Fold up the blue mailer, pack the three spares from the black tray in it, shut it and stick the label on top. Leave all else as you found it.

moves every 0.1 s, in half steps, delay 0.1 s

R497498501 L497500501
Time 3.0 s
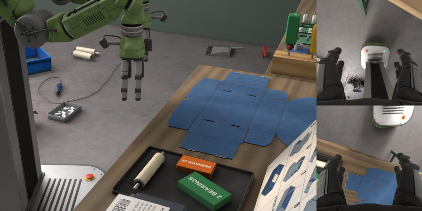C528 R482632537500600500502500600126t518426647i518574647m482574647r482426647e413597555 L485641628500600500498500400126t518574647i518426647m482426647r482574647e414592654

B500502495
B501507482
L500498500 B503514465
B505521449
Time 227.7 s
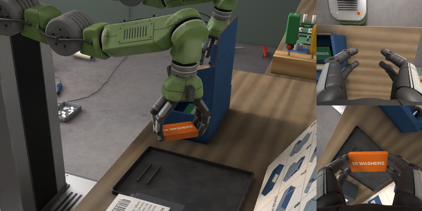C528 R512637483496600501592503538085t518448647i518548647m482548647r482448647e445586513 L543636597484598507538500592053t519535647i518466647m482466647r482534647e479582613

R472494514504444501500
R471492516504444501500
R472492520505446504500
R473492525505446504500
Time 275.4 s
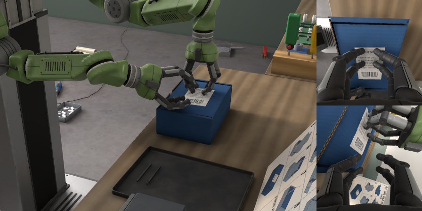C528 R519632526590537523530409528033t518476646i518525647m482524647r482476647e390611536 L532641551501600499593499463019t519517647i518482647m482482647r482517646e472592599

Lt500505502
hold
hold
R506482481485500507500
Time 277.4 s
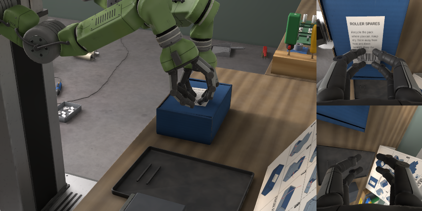C528 R526620494547586482587451494033t518475646i518525647m482524647r482475647e428596525 L529641536500600500593500463016t518515645i518483646m482483646r482514645e475589590

R499498504 L511510548i500499500m500499500r500506501
L513510549t501506502i500501500
L514510547r500503501
L514510545t501502502r500501501
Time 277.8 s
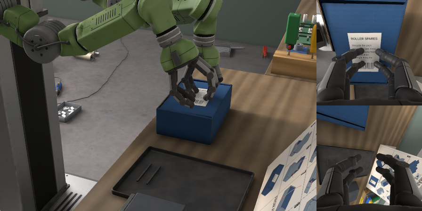C528 R525620494547586482587451494033t518475646i518525647m482524647r482475647e428596525 L532641544501600499593499463025t518522647i518480647m482482647r482521647e475590595

L512510544t501501501r500498500
L506512532r500497500
L501512517t501500500i500501499r500497499
Lr500497499
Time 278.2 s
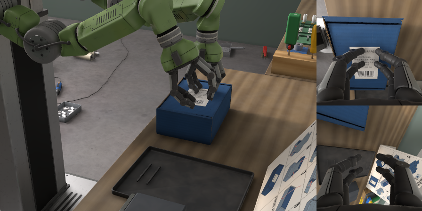C528 R526620494547586482587451494033t518475646i518525647m482524647r482475647e428596525 L535641550501600499593499463024t518521648i518481647m482482647r482520647e474591598

Lt501499500
Lr500499500
Lt501499500
Lt501499500
R497498503 Lt501498500
hold
Lr500501500
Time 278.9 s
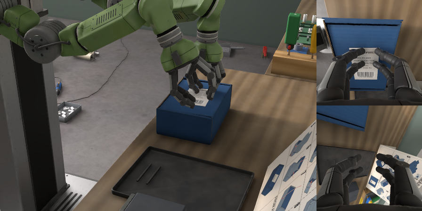C528 R525620494547586482587451494033t518475646i518525647m482524647r482475647e427596525 L535641551501600499593499463021t519520647i518483646m482482647r482517647e474591598

Lt500498500
hold
R499486502t500494500i500506500m500506500r500494500 L499490510t500504500i500493500m500494500r500508500
R499464502t500488500i500512500m500512500r500488500 L499456515t500512500i500488500m500489500r500515500
R499458502t500484500i500516500m500516500r500484500 L507426522t500518500i500483500m500484500r500518500
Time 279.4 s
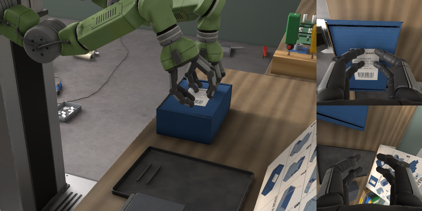C528 R525618495547586482587451494039t518472646i518527647m482527647r482473647e428595525 L535639552500600500593500463025t519521647i518480646m482479647r482521647e474591598

R497474501t500483500i500518500m500518500r500482500 L515420537t500518500i500482500m500482500r500518500
R497492501t500482500i500519500m500519500r500481500 L521426551t500517500i500481500m500481500r500517500
Rt500482500i500519500m500519499r500481500 L525430557t500517500i500481500m500481500r500517500
R499498502t500482500i500519499m500519499r500481499 L520448547t500517500i500481500m500481500r500518500
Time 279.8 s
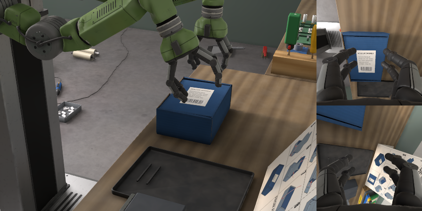C528 R525614495547586482587451494082t518451647i518548647m482548647r482452647e429593524 L538623560500600499593500463068t519543647i518459647m482459647r482542647e476583600

Rt500482500i500519499m500519499r500481499 L511474525t500518500i500481500m500481500r500519500
Rt500483500i500517500m500517500r500483500 Lt500517500i500481500m500481500r500519500
Lt500515500i500482500m500482500r500518500
Ri500505500m500505500r500495500 Lt500510500
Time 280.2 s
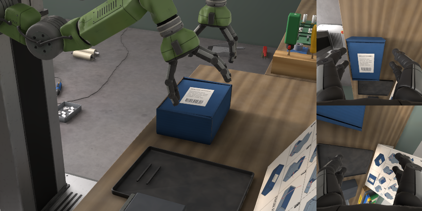C528 R526614495547586482587451494126t518428647i518572647m482571647r482428647e429593524 L541619564500600500593500463115t519565647i518435647m482435647r482565647e477579602

Rt500499500 Lt500506499m500494499
Rt500501500 Lr500501500
hold
hold
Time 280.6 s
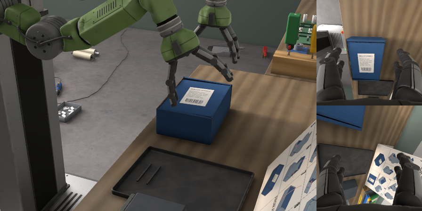C528 R525614495547586482587451494126t518426647i518574647m482574647r482426647e429593524 L540619564500600500593500463126t519573646i518426647m482426647r482574647e477579602

hold
hold
hold
R496498501
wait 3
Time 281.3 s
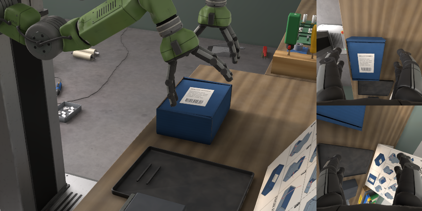C528 R525614495547586482587451494126t518426647i518574647m482574647r482426647e429593524 L541619564500600500593500463126t519574646i518426647m482426646r482574647e477579602

hold
hold
hold
hold
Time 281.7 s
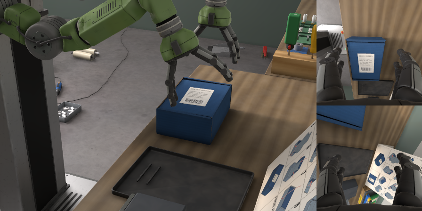C528 R525614495547586482587451494126t518426647i518574647m482574647r482426647e429593524 L541619564500600500593500463126t519574646i518426647m482426646r482574647e477579602

hold
hold
hold
hold
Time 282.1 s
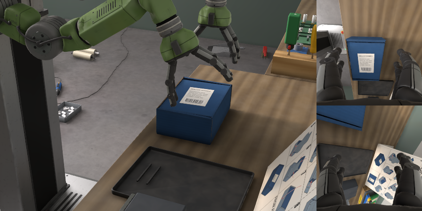C528 R525614495547586482587451494126t518426647i518574647m482574647r482426647e429593524 L541619564500600500593500463126t519574646i518426647m482426646r482574647e477579602

done
